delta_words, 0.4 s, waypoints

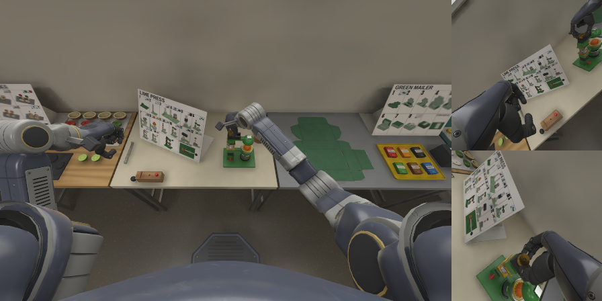R 29 605 477, 0 100 -1, -35 1 94, 18, tips 13 30 124, 24 65 125, 6 61 123, -10 40 60, -21 40 55. L -357 464 299, 0 100 0, -17 0 -98, 12, tips 17 -28 106, 17 -66 108, 6 -43 74, -10 -41 66, -22 -39 60. Base. Head 0 58. Camera 847, 0 85 53, 100 0 0

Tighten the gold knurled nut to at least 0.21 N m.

R up 2 away 1 cw 49 tipright 1 close 14t504510498i499495499m500499500r500502496l500501497 L right 0 open 1t500500500i500500500m500500500l500500500 B500500500
